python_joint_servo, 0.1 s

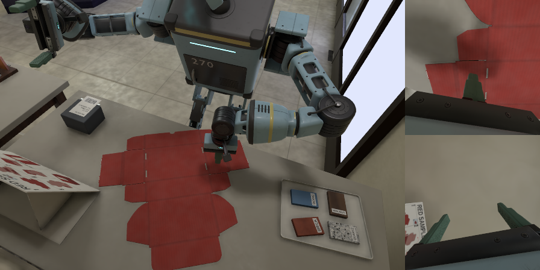R joints 82 73 -26 121 47 -29 -52, 570 -328 498, 91 37 17, -18 1 98, 110. L joints 112 35 -100 115 -99 80 -84, 425 125 52, -1 0 -100, 25 -97 -1, 0. Torso joints 398. Base. Camera 937 205 778, -63 -18 -76, -32 95 4
right.servo_j([1.423, 1.282, -0.456, 2.113, 0.820, -0.504, -0.907])
right.gripper.move(0.110)
left.servo_j([1.962, 0.608, -1.751, 2.011, -1.729, 1.399, -1.470])
left.gripper.move(0.000)
torso.move(0.398)
base.move(0.000, 0.000, 0.000)

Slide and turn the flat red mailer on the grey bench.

right.servo_j([1.514, 1.163, -0.648, 2.064, 0.631, -0.380, -0.831])
left.servo_j([1.963, 0.609, -1.750, 2.012, -1.728, 1.399, -1.471])
